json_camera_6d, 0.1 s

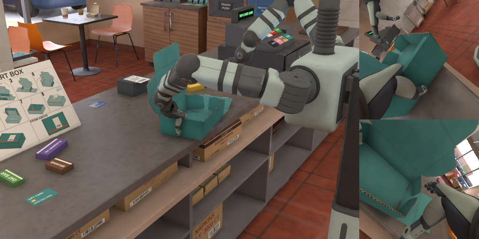R 173 -119 1802, 1 92 40, -81 -22 54, 81, tips 13 -31 89, 17 110 90, 4 111 91, -11 111 88. L 3 53 1654, 2 92 39, -52 34 -78, 4, tips 15 -32 104, 18 -49 105, 3 -48 105, -11 -46 101. Base. Camera 1654, -2 -92 -39
{"right": {"position": [0.173, -0.119, 1.802], "rotation": [-0.584, 0.331, -0.741, -0.812, -0.224, 0.540], "gripper": 0.081, "thumb": [0.013, -0.031, 0.089], "index": [0.017, 0.110, 0.090], "middle": [0.004, 0.111, 0.091], "ring": [-0.011, 0.111, 0.088]}, "left": {"position": [0.003, 0.053, 1.654], "rotation": [0.853, 0.189, -0.487, -0.522, 0.340, -0.783], "gripper": 0.004, "thumb": [0.015, -0.032, 0.104], "index": [0.018, -0.049, 0.105], "middle": [0.003, -0.048, 0.105], "ring": [-0.011, -0.046, 0.101]}, "base": [0.000, 0.000, 0.000]}

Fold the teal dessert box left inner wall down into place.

{"right": {"position": [0.174, -0.119, 1.802], "rotation": [-0.584, 0.331, -0.741, -0.812, -0.225, 0.539], "gripper": 0.081, "thumb": [0.013, -0.031, 0.088], "index": [0.017, 0.110, 0.090], "middle": [0.004, 0.111, 0.091], "ring": [-0.010, 0.111, 0.088]}, "left": {"position": [-0.013, 0.052, 1.661], "rotation": [0.824, 0.206, -0.527, -0.566, 0.329, -0.756], "gripper": 0.000, "thumb": [0.015, -0.050, 0.096], "index": [0.017, -0.039, 0.101], "middle": [0.004, -0.043, 0.103], "ring": [-0.010, -0.045, 0.101]}, "base": [0.000, 0.000, 0.000]}
